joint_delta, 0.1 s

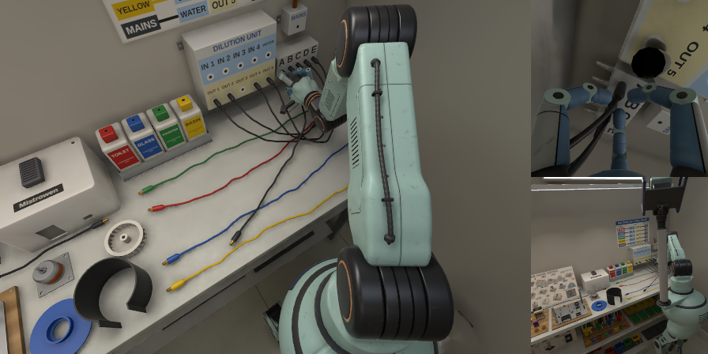R joints 33 55 101 -30 -68 20, 643 -302 123, 99 -9 -10, 9 -14 99, 24, tips 0 -19 132, 18 10 133, -17 10 133. Torso joints 307. Base. Head -32 58. Camera 28 174 695, 45 -28 -85, -53 -85 0

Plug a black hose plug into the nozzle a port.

R510521490480455466499t500500500i499500500m500500500 B500500500
